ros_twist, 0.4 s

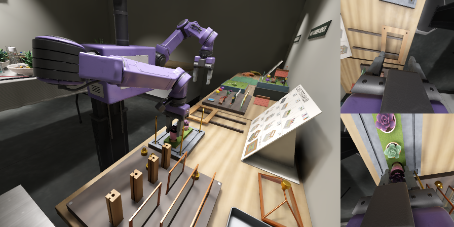R 431 -91 57, 0 0 -100, 100 2 0, 39. L 393 234 206, 0 0 -100, -100 -2 0, 67. Base. Camera 689 -560 392, -47 77 -43, 84 54 7

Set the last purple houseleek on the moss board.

right_twist: {linear: {x: 0.000, y: 0.000, z: -0.030}, angular: {x: 0.00, y: 0.00, z: 0.00}}
right_gripper: {position: 0.037}
left_twist: {linear: {x: 0.000, y: 0.000, z: 0.000}, angular: {x: 0.00, y: 0.00, z: 0.00}}
left_gripper: {position: 0.067}
cmd_vel: {linear: {x: 0.000, y: 0.000}, angular: {z: 0.000}}
